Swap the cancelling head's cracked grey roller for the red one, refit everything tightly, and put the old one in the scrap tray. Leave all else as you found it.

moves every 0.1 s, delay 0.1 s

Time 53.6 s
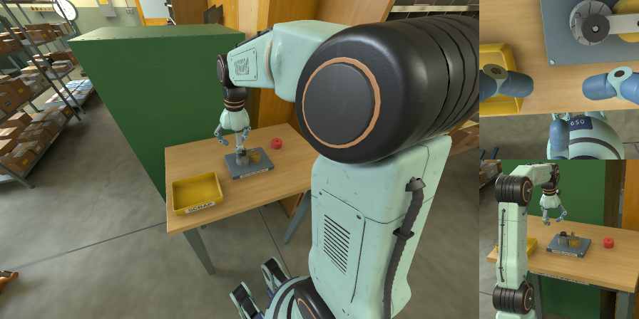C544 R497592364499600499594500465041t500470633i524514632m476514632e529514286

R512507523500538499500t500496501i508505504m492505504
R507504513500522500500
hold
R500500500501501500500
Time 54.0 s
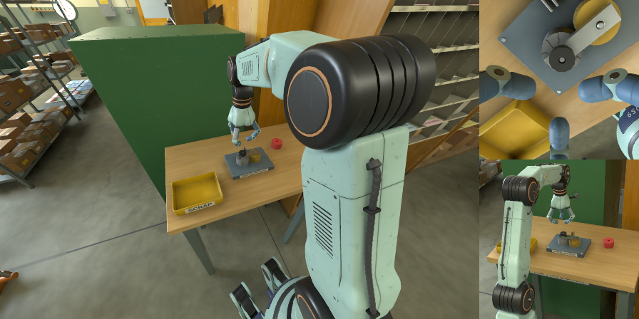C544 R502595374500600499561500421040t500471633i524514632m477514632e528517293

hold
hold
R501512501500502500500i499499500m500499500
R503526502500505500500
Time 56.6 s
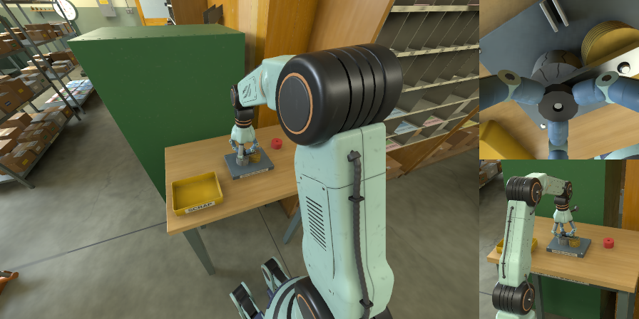C544 R504613375500600499584500445025t500479632i517510632m482510632e527519299

R500499500500441500500
R500500499500441500500
R500500499500440500500
R500499499500440501500
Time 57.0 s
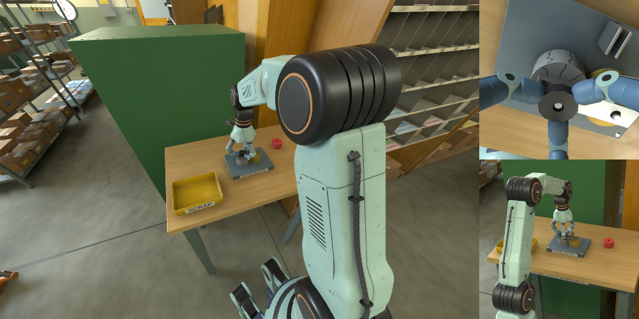C544 R504614375500600500595500531025t500479632i518510632m482510631e527520299

R500499499500441501500
R500499499500441500500
R500499499500441500500
R500500499500441500500
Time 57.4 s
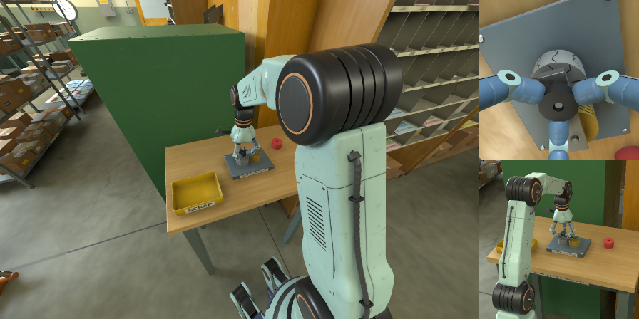C544 R504613375500600500536500593025t500479632i518510632m482510631e527519298

R500499499501441500500
R500499499500441500500
R501500499500440500500
R501499499500440500500
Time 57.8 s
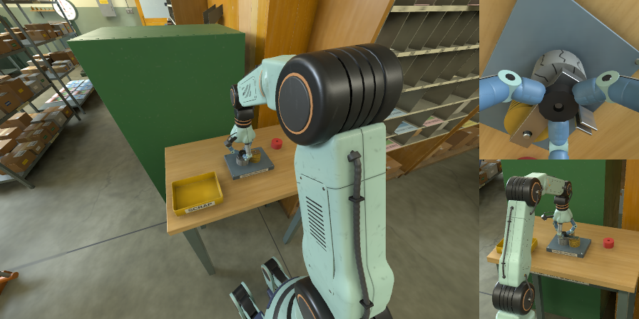C544 R504613375500600500450500587025t500479632i517510632m482510631e527519298

R501499499500441500500
R500500500500440500500i489492492
R500499500500441500500
R501499500501441500500
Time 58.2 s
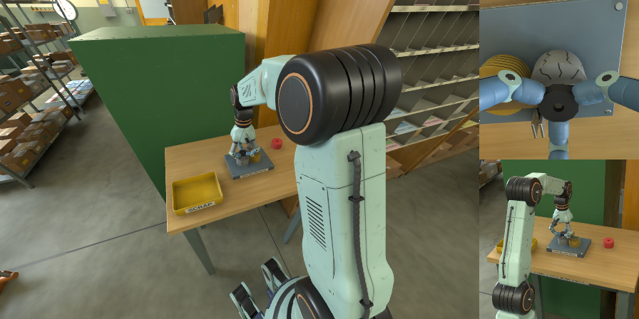C544 R504613375500600499401500516025t500479632i518510632m482510631e527519299

R501500500501440500500
R501499500500440500500
R500499500500440500500
R500499500500441500500
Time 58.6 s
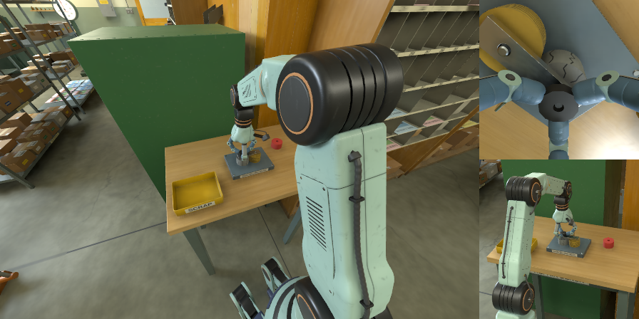C544 R504613375500600500434500425025t500479632i518510632m482510631e527519298

R500499500500440500500
R500500500500445500500
R500499500500465500500
hold
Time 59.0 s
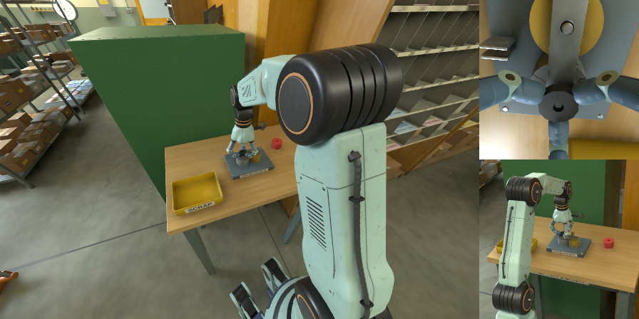C544 R504613375500600500498500400025t500479632i518510632m482510631e527519298

R500500500500498500500
hold
Rt500506497i491494494m510496495
Rt500502499i497498499m503498499
Rt500499500i501500500m499500500
Rt500497500i503501500m497501500
R500500500t500496500i504502500m496502500
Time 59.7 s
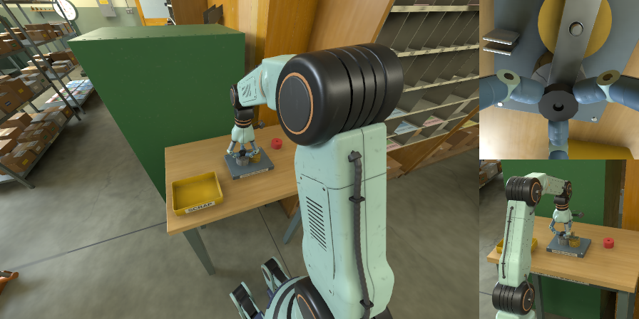C544 R504613375500600500503500400028t500477632i519511632m481510632e527519298

hold
Ri502502500
Rt500499500i501501500m499501500
R500500500500504500500i501501500m499501500
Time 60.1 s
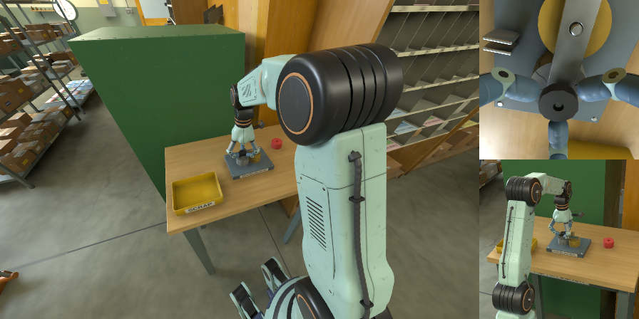C544 R504613375500600500503500400035t500474632i522512632m477512632e527519298

R500500500500524500500
R500500500500545500500
R500500500500555500500
R500500500500557500500
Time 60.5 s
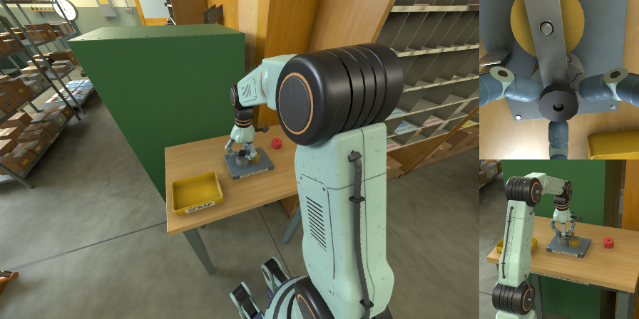C544 R504613375500600500459500409037t500474632i523513632m477513632e527519298

R500500500500558500500
R500500500500558500500
R500500500500557500500
R500500500500558500500
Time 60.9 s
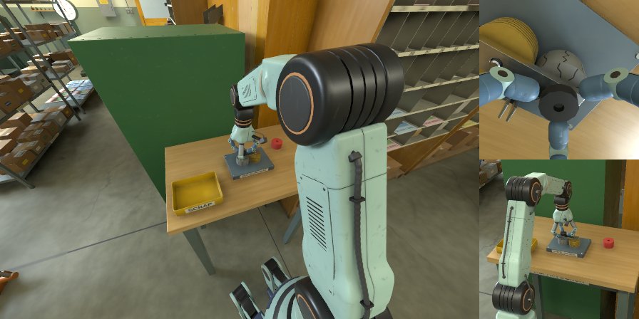C544 R504613375500600500404500472037t500474632i523513632m477513632e527519298

R500500500500558500500
R500500500500558500500
R500500500500558500500
R500500500500557500500
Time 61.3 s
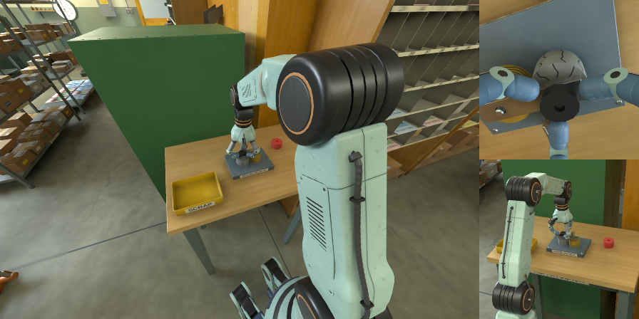C544 R504613375500600500417500555037t500474632i523513632m477513632e527519298

R500500500500558501500
R500500500500557501500
R500500500500557500500
R500500500500558500500
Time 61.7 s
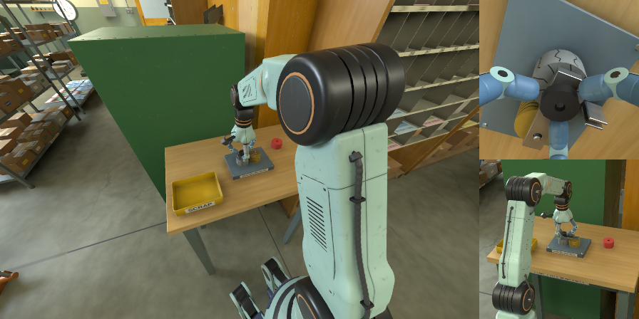C544 R504613375500600500488500599037t500474632i523513632m477513632e527519298

R500500500500557500500
R500500500500557500500
R500500500500557500500
R500500500500558500500
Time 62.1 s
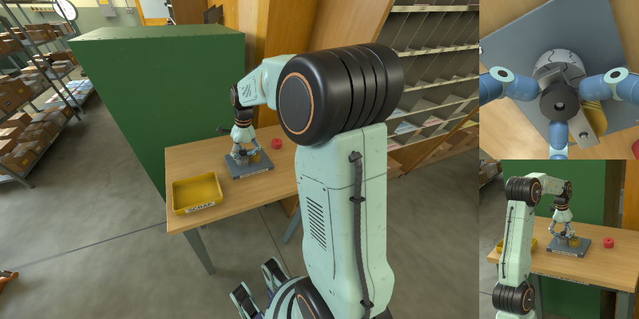C544 R504613375500600500568500574037t500474632i523513632m477513632e527519298

R500500500500558500500
R500500500500557500500
R500500500500558500500
R500500500500554500500
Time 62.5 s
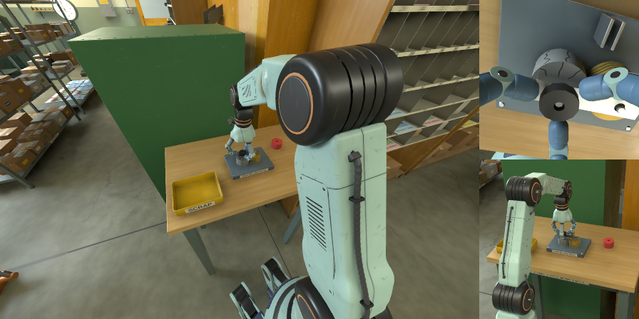C544 R504613375500600500599500485037t500474632i523513632m477513632e527519298

R500500500500534500500
hold
hold
hold
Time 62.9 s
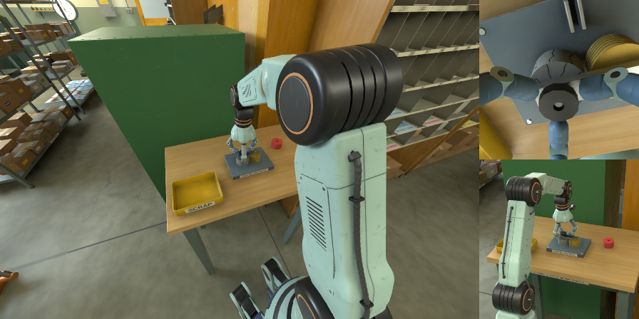C544 R504613375500600500590500457037t500474632i523513632m477513632e527519298

Rt500505500i496498500m504498500
hold
Ri496498500m504498500
Rt500498500i496498500m504498500
Ri498499500m504498500
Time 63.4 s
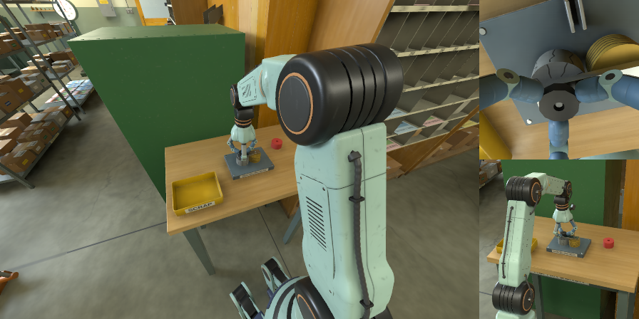C544 R504613375500600500590500457029t500477632i519511633m480511632e527519298

Rt500499500i499499499m501500499
Rt500504499i495497497m505497497
Rt500508497i490495494m509495494
hold
Rt500504498i493496496m507497496
R500499500500488500500
R500499500500465500500
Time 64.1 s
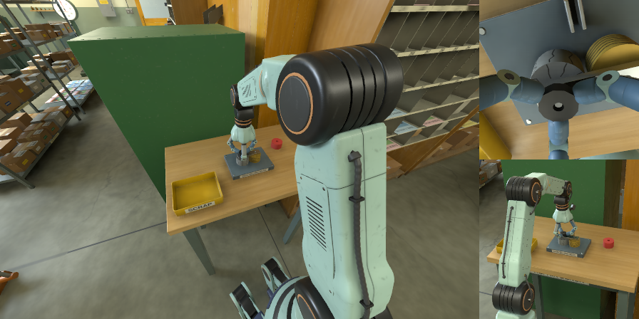C544 R504613375500600500590500457026t500478632i518510632m482510632e527519298

R500500500500448500500
R500500500500442500500
R500499500500442500500t500505497i492495495m508496495
R500499500500442500500i491494494m509496494
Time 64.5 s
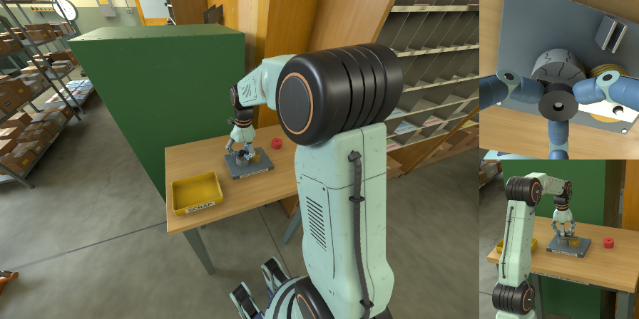C544 R504613375500600500597500522026t500478632i518510632m482510632e527519298

R500500500500443500500t500506497i490494494m510495494
R500499499500443500500
R500499499500442500500
R500499499500442500500
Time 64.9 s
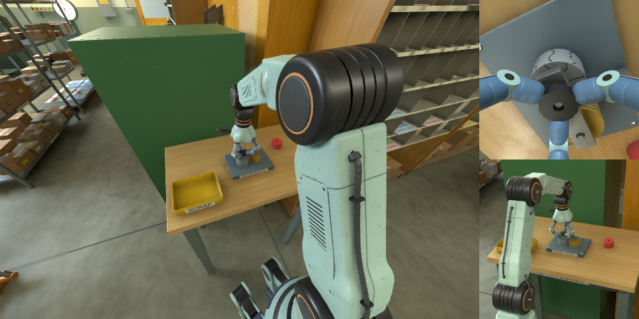C544 R504613375500600500547500588026t500478632i518510632m482510632e527519298

R500499499500442500500
R500499499500442500500
R500499499500443500500
R500499499500442500500
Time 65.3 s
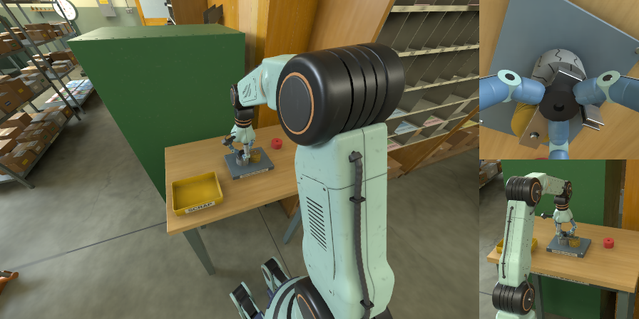C544 R504613375500600500453500588026t500479632i518511632m482510632e527519298

R500499499500442500500
R501499499500442500500
R501499500500442500500
R501499500500442500500
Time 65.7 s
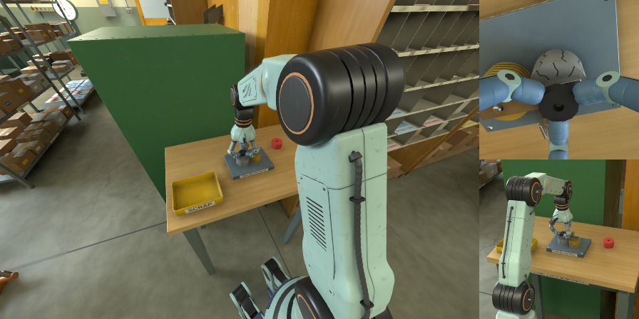C544 R504613375500600500405500532026t500479632i517511632m482510632e527519298

R501499500500443500500
R501499500501442500500
R500499500501442500500m511496494
R500499500500442500500
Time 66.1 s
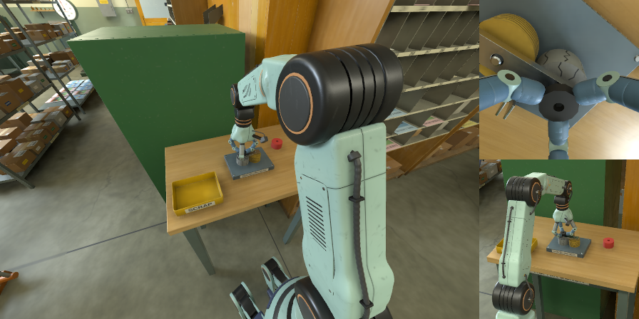C544 R504613375500600500415500448026t500479632i518511632m482510632e527519298

R501499500500443500500
R501499500500442500500
R500499500500455500500
R500500500500478500500
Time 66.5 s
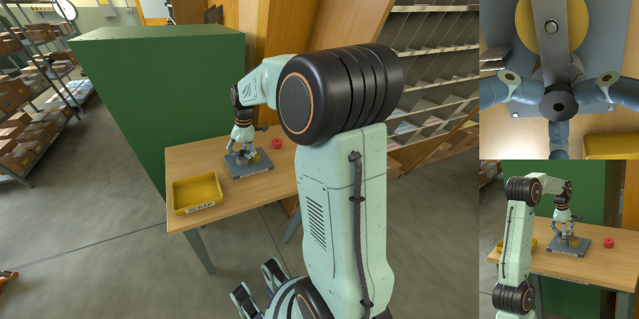C544 R504613375500600499485500401026t500479632i518511632m482510632e527519298

Rt500504498i492495495m509497495
Rt500503498i494496496m507498496
hold
Rt500502499i497498498m504499498
Rt500501500i499500500m501500500
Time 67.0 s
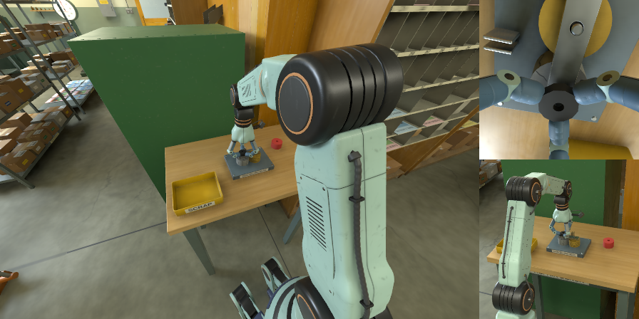C544 R504613375500600500504500400027t500478632i518511632m482511632e527519298

Rt500498500i501501500m498501500
Rt500496500i503502500m497502500
Rt500496500i503502500m497502500
R500500500
Ri502501500m498501500
Ri502501500
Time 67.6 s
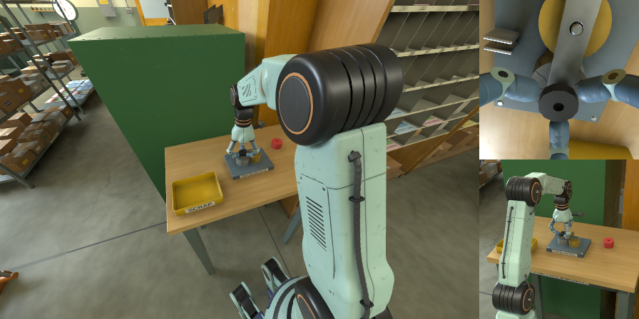C544 R504613375500600499504499400036t500474632i522513633m478513632e527519298

hold
Ri501500500
R500500500500512500500
R500500500500535500500
R500500500500552500500
R500500500500558500500
